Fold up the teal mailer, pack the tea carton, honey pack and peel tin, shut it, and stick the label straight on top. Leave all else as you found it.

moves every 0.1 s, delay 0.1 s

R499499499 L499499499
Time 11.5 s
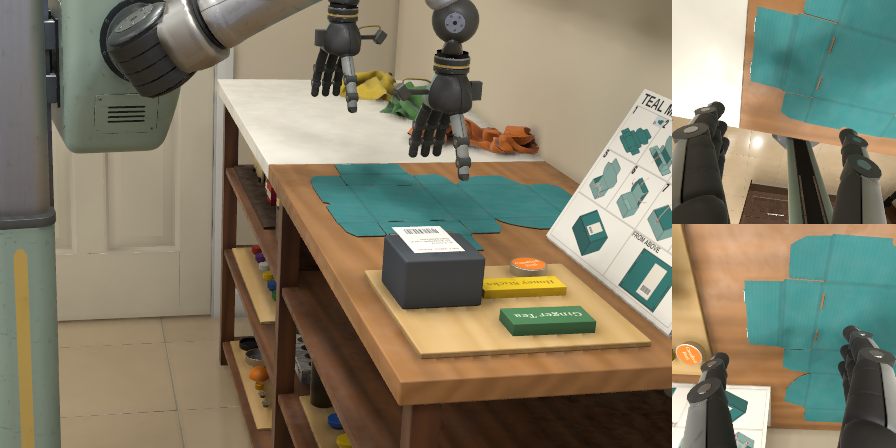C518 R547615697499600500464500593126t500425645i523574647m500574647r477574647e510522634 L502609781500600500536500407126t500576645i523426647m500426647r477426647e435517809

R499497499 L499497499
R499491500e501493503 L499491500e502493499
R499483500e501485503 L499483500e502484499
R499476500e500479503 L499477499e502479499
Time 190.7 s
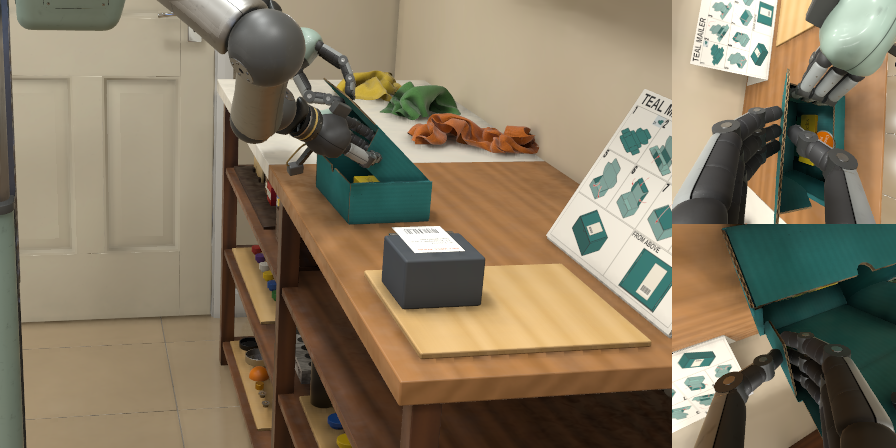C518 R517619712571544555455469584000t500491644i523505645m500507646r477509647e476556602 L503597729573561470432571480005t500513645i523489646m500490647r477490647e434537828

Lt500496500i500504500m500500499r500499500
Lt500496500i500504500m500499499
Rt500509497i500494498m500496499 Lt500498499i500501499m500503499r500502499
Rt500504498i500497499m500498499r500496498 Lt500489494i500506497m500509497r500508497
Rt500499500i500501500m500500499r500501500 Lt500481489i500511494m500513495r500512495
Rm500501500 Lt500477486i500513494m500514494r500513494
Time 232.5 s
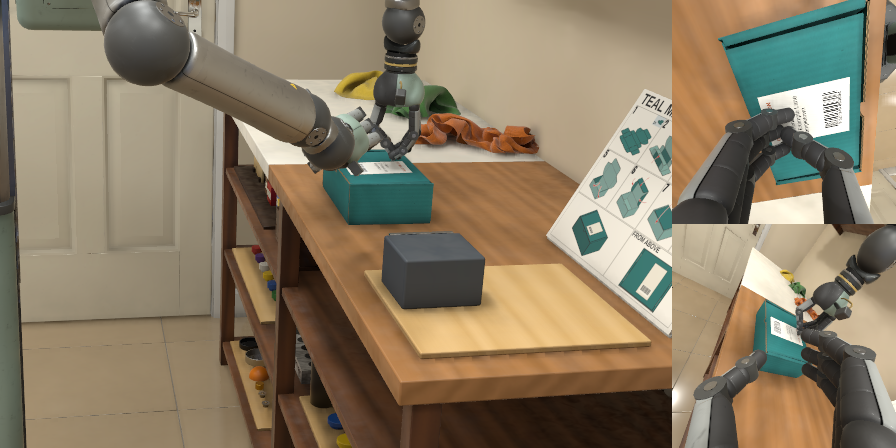C518 R505607682512525596576436508039t500471645i523528647m500528646r477528647e442546570 L529624738500600500400500510000t500502639i523506642m500492647r477506642e467525770

L500509501t500502500i500494503m500506498r500494503
L500508501t500508503i500491505m500502500r500491505
L499507501t500507503
L497507501t500505502
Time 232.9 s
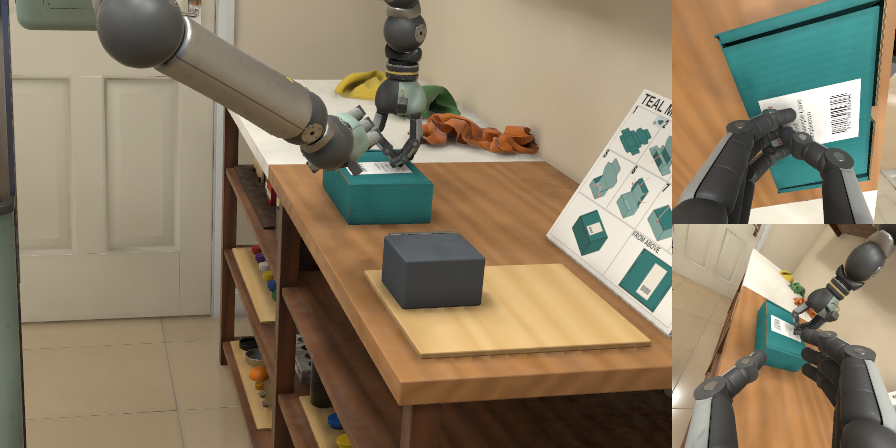C518 R504607679512525596576436508039t500471645i523528647m500528646r477528647e441545570 L530627738500600500400500510000t500505640i523502644m500493646r477502644e467527768

Lm500499501
hold
hold
hold
hold
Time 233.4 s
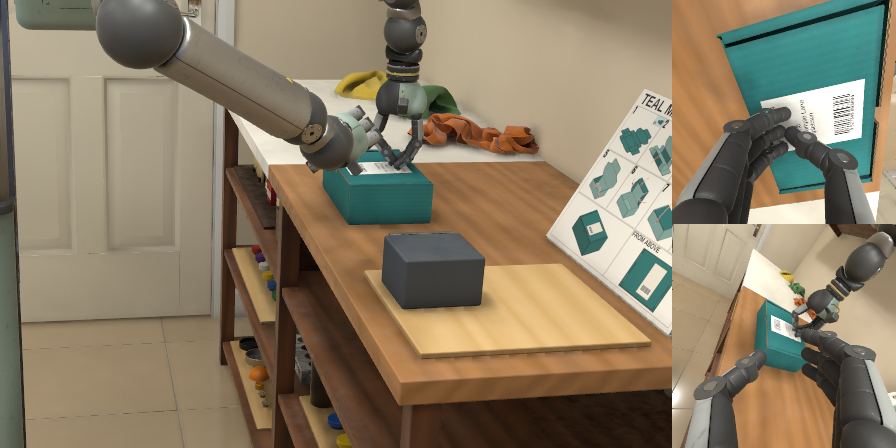C518 R504607679512525596576435508039t500471645i523528647m500528646r477528647e441546570 L530627738501600500400501510000t500510642i523498646m500495646r477500645e467527768

Lt500499500m500499502
L495503501t500490495i500505497m500504499r500503498
L494495501t500481490i500509495m500509497r500508496
L490489499
L480488496t500492496i500502499m500507497r500502499
L474494495t500501500i500496503m500504499r500496502
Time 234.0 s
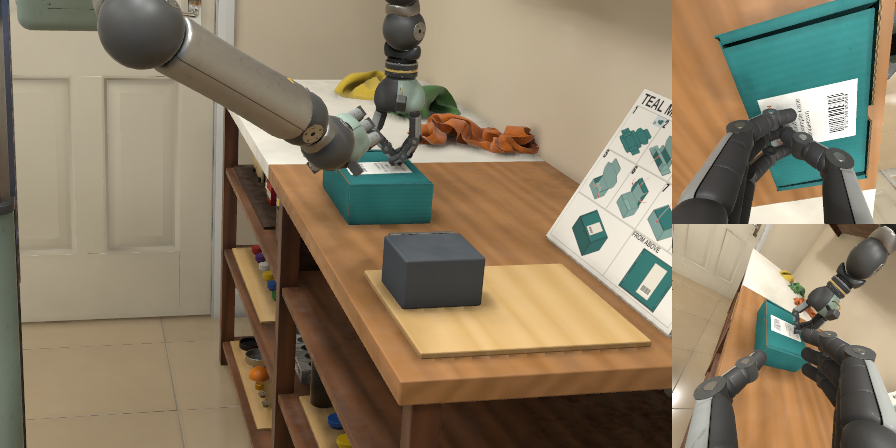C518 R505607679511525596576436508039t500471645i523528647m500528646r477528647e441545570 L528625737500600500400500510000t500502639i523506641m500492647r477506642e467525773

L482501497t500508503i500492504m500501500r500492504
L492506499r500493503
L497508499
L498508500t500496499i500501500m500505498r500501500
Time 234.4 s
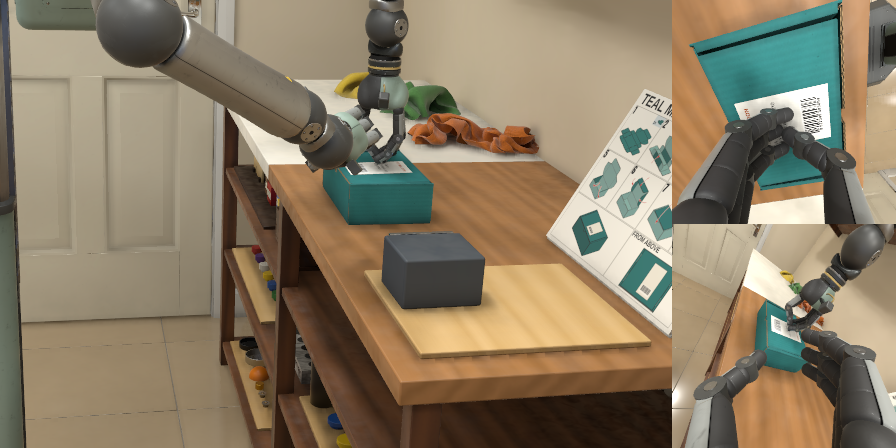C518 R504606679512525596576435508039t500471645i523528647m500528646r477528647e441545570 L521625736500600500400500510000t500508641i523500645m500492648r477500645e466525777

L498508501t500485494i500507497m500510496r500507497
L497507501t500478488i500511494m500513493r500511494
Lt500484491i500507496m500510496r500507496
Lt500493496i500499500m500507498r500499500
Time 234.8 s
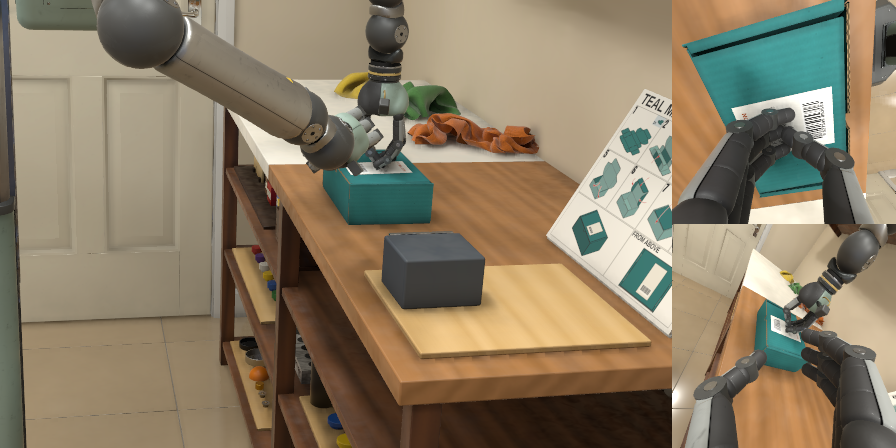C518 R504607679512525596576435508039t500471645i523528647m500528646r477528647e441545570 L522627736501600500400501510000t500504640i523504643m500494646r477504643e466527777

Lt500501500i500494504m500505500r500494504
Lt500507503i500491505m500501502r500491505
L497506501t500507502
Lm500499502
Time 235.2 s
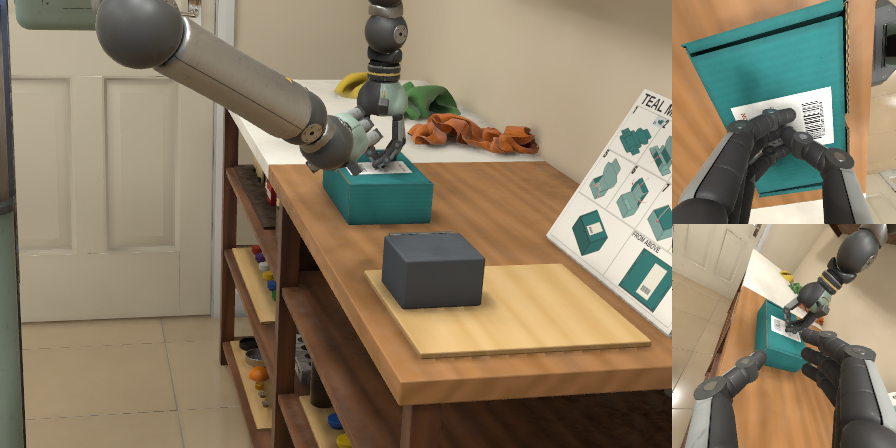C518 R504607679512525596576435508039t500471645i523528647m500528646r477528647e441546570 L522627736501600500400501510000t500506641i523502644m500494646r477502644e466527776

hold
L496507501500500501500t500500499m500499501
Lt500490495i500505498m500504499r500504498
Lt500481489i500509495m500509496r500508495
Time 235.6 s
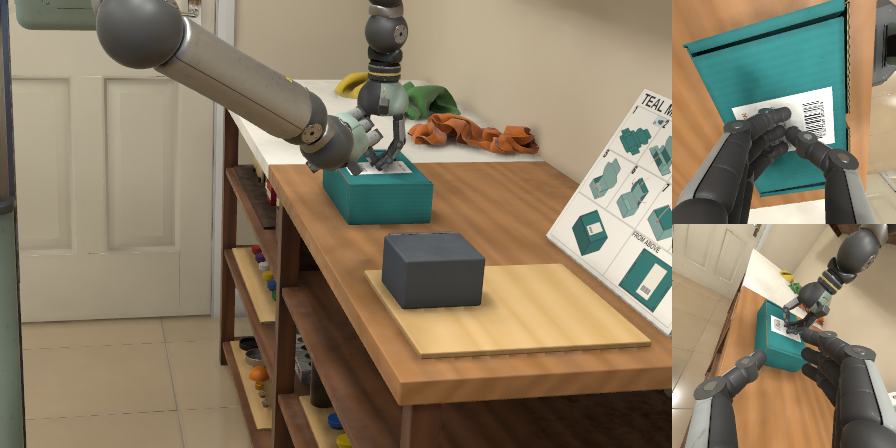C518 R504607679512525596576435508039t500471645i523528647m500528646r477528647e441546570 L522627736501600500400501509000t500511642i523498646m500495646r477500645e466527776

L495503501t500480489i500510495m500510496r500509495
L494494501t500489494i500504498m500507498r500503498e501494500
L489487500t500498499i500497502m500505500r500497502
L477488495t500506502i500492504m500502500r500492504
